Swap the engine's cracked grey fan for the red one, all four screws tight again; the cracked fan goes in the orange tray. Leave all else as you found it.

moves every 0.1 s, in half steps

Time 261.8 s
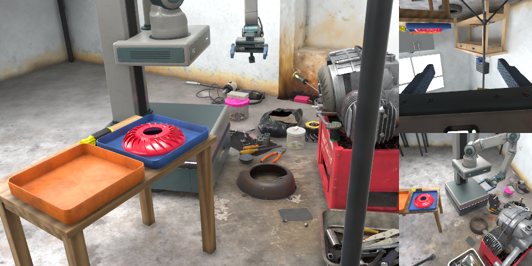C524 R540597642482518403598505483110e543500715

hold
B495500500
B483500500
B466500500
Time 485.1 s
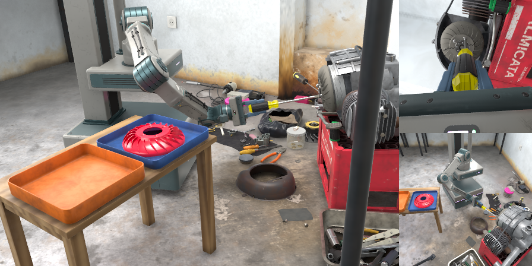C524 R555643632597482487516597482031e454593592

R500494500605480485500
R500498500570486491500
hold
R499498502
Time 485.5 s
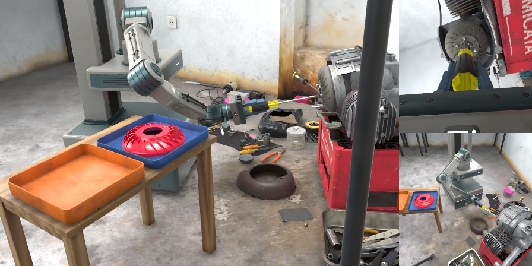C524 R555642632597482486521595523031e449596593

hold
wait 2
R501500498
R501502498
hold
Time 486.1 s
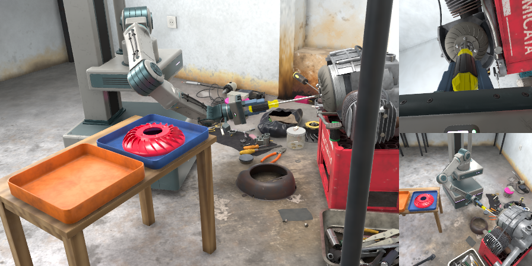C524 R555642632597482486521595523031e449596593

hold
hold
R501498498
hold
R504498498
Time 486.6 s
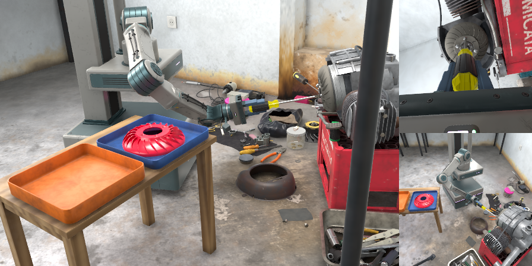C524 R555642632597482486521595523031e449596593

R506498499
R508498499
R508498499
R500500500
hold
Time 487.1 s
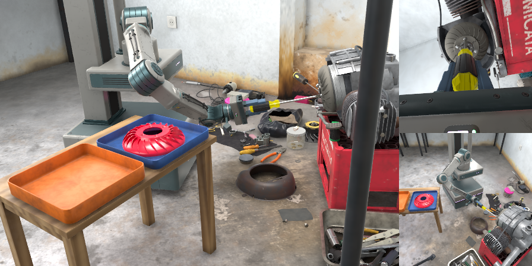C524 R556642632597482486521595523031e449596593

hold
hold
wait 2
R499498502543494493500
R499496504581486487500e485516503
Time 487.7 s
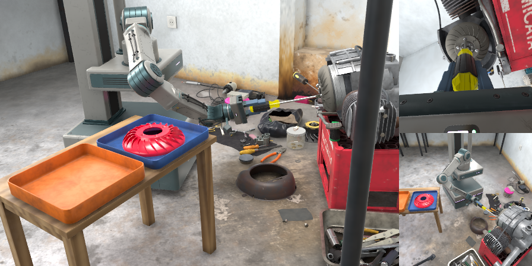C524 R556642632597482486523589540031e449596593

R500496503569488490500e499504502
R504496501e517488498
R504498498504500498500e517488498
Re508494499
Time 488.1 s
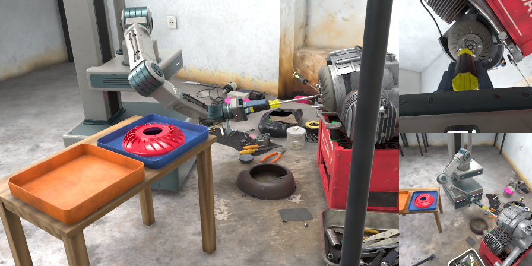C524 R556642632597482485524577559031e450596593

R504498495
R502498494
R502500494
R502500494
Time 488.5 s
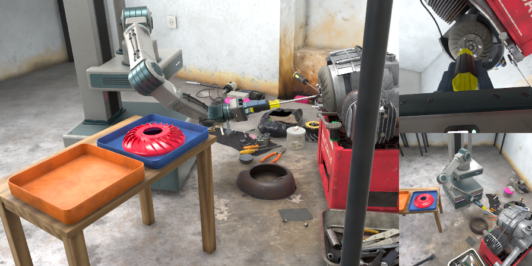C524 R556642631597481486523577559031e450596593

R502500494
hold
R499500494
R499502494
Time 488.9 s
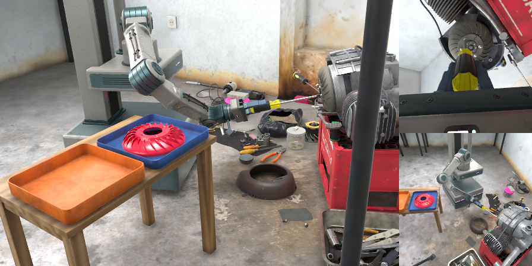C524 R556642631597481487523577559031e450595593

R504500498
R508498503
hold
R504498501
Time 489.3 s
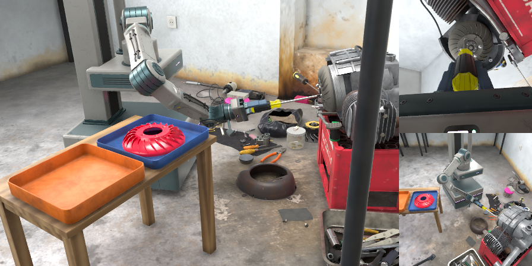C524 R556642631597481486524577559031e450596593

hold
hold
R504498501457510507500
R503500502415518512500
R504502501391524517500
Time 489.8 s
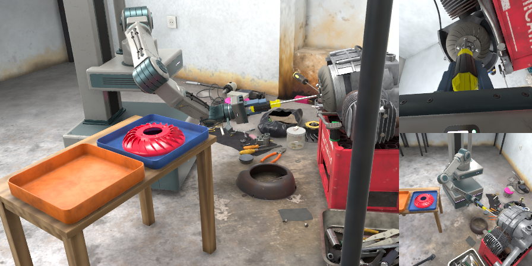C524 R557642632597481486522594525031e453594593

R504502501388522517500
R504502498385522517500
R504502498385524517500
R504502495387524516500
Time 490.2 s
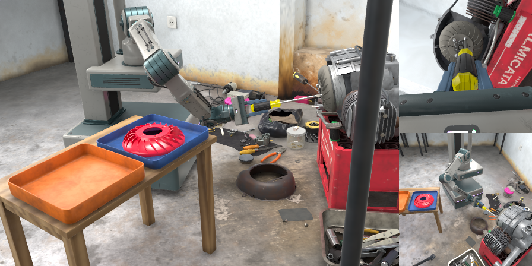C524 R557643632597481486509585449031e463588594

R504500495388524517500
R502498494388522517500
R502498494388524517500
R502498494387524516500
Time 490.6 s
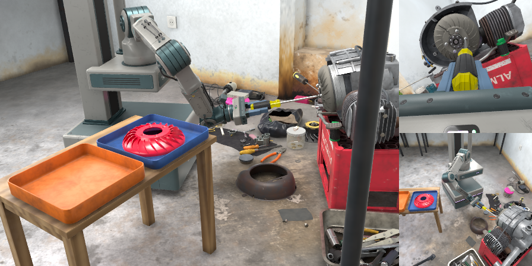C524 R557643631597482486491525404031e473581596

R504498495387524516500
R502496497387522516500
R502496494387522516500e552470525
R501496496388522517500
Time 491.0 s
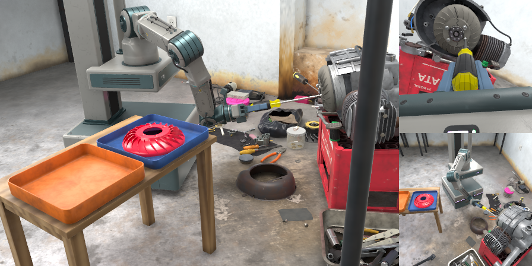C524 R556642630597481486478449417031e484575600

R502494497395520515500
R504496498431514510500
R501498498469506504500
R494500501e492502494
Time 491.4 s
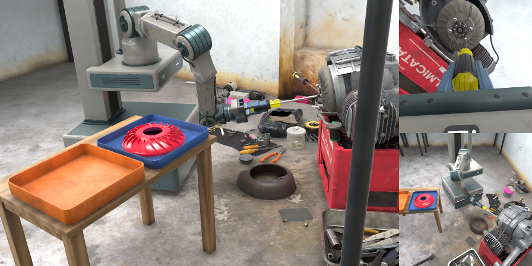C524 R556642630597481486477419446031e491571605

R488500503507500498500e470512479
R488502503549492492500e443528466
R495500504592482486500e433532463
R499498502619478481500
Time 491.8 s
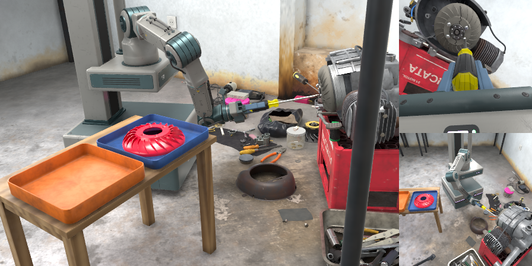C524 R555642631597481485477449417031e482576599

R500498503626476481500
R502498501626474481500
R502496501624474480500e454524484
R500498503623476482500
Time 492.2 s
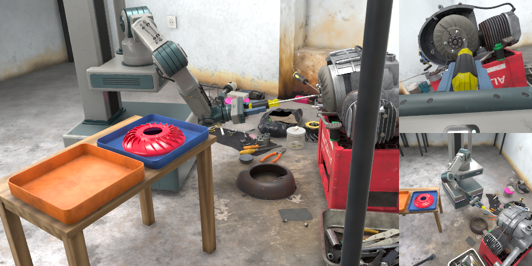C524 R555642631597481485492534406031e470582595

R500498503623476482500
R500498503624476480500
R500498503624476480500
R499500502624474480500
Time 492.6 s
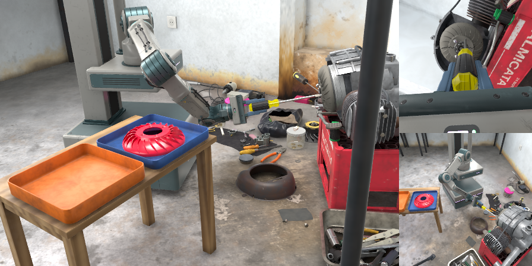C524 R555642631597481485512593466031e461588593

R498500499624474480500
R500498500624474480500
R500498500618476482500
R504498498585484488500
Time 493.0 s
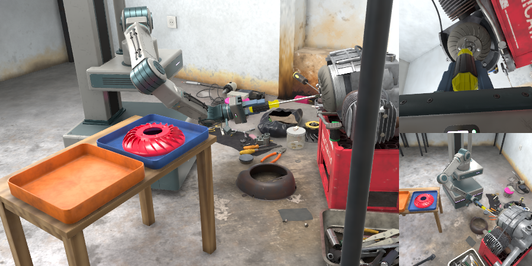C524 R555642631597481485524585548031e451594593

R506498499548490494500
R504498501518496496500
R505498504
R504498505
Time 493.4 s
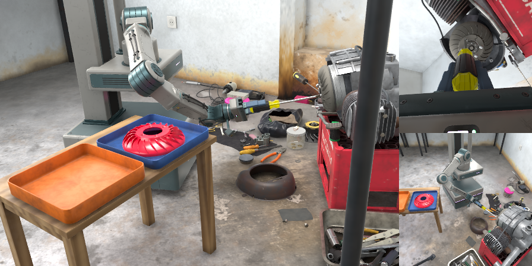C524 R555642631597481485524577559031e449596593

R504498505
R504498505
R502496507
R504496508
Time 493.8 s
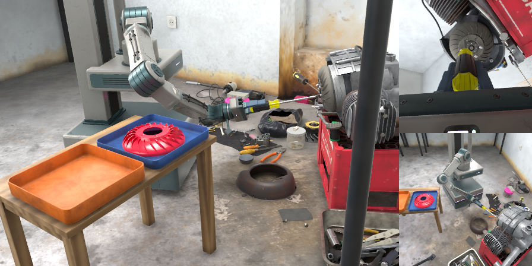C524 R555642632597481484525577559031e450597593

hold
R507498501
R509498495
hold
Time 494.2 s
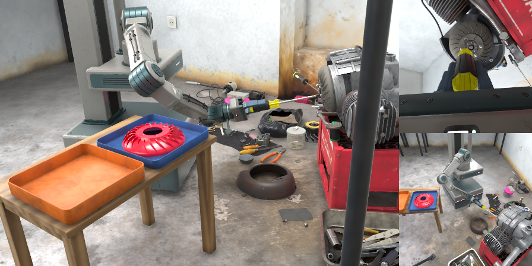C524 R555642632597481485525577559031e450597593

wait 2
R507498501
R504498501
R503498502
R505498504
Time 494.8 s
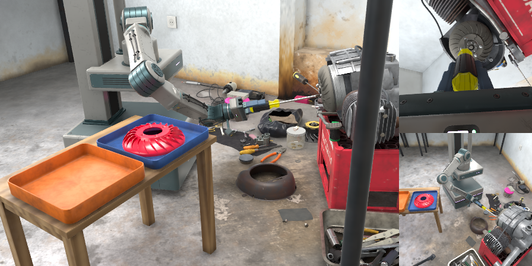C524 R555642632597481485525577559031e450597593

R504498505
R504496505
R505496506
hold
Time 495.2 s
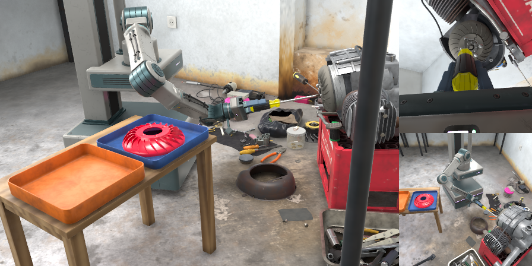C524 R556641633597481484525577559031e450597593

R504500501
R505500494
R505500494
R504498495
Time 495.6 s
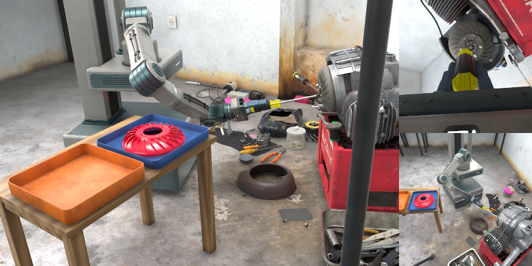C524 R556642632597481485524577559031e450596593

hold
hold
R503500500457508507500
R503502500413516514500
R503504500388522517500
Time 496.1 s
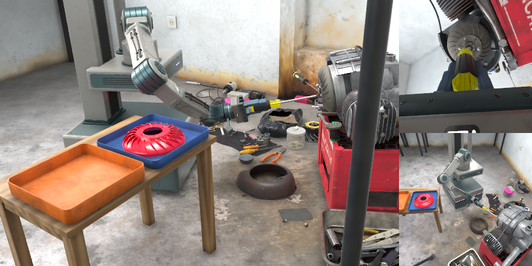C524 R556642632597481485523591535031e453594593

R504504498388522517500e542474502
R504504498387522518500
R504502495385522517500
R502502494385522517500
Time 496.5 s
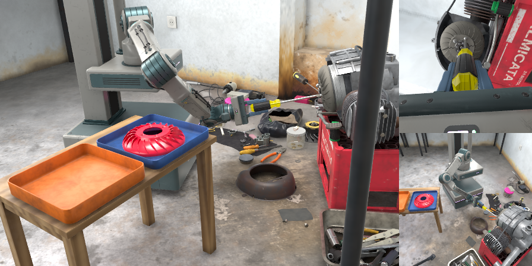C524 R557643632597481486512590458031e462589593

R503502492385524517500
R502500494387524516500
R503500492387524516500
R502498491387524516500
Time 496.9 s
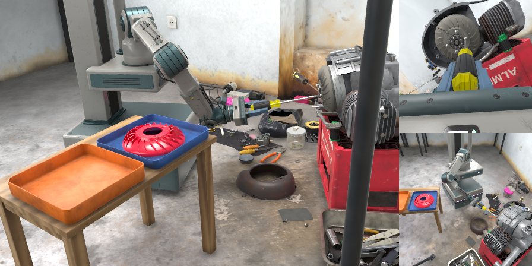C524 R557643632597481486493534406031e472582596

R502496491387524516500
R501494493387524516500
R502494494387524516500
R502494494387522516500
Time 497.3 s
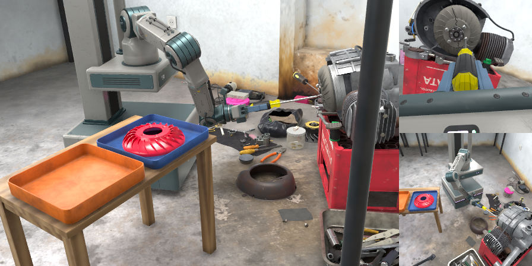C524 R556643631597482486480467408031e483575600

R502494494393520513500e549474528
R501496496430514509500
hold
R494498498494502498500
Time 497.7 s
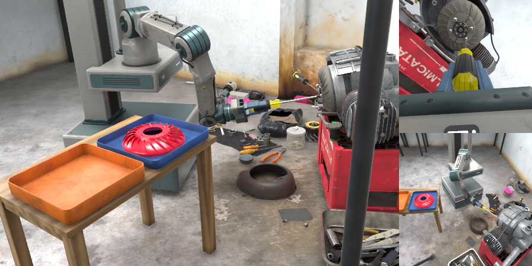C524 R556642630597482486477419446031e489572604

R487500500507500498500
R488500503547492491500
R495500504592484486500
R500498503619478481500
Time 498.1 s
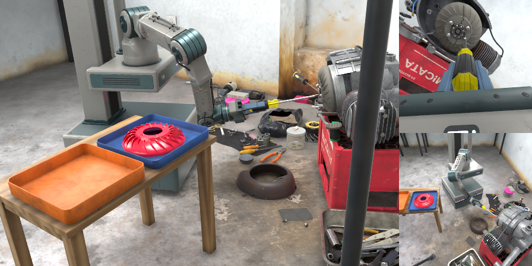C524 R554642631597481485476441423031e485575601

R501498506623474482500
R501496506623474482500
R501496506625474483500e436530475
R500496503626476481500
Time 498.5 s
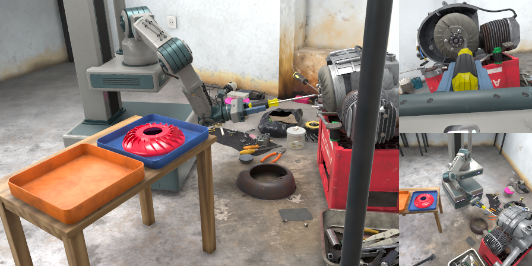C524 R555642632597482485490523403031e473580596

R500498503624476480500
R500498503624476480500
R500498503623476482500
R499498502623474482500
